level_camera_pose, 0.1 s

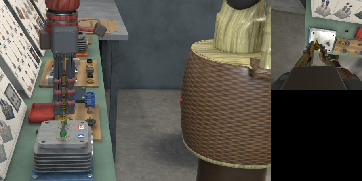R -145 365 902, 0 100 0, -28 0 96, 20. Camera 534, 2 34 94, 100 -5 0
R464591476500600500472500596020

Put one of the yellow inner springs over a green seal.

R464595476500600500472500596016
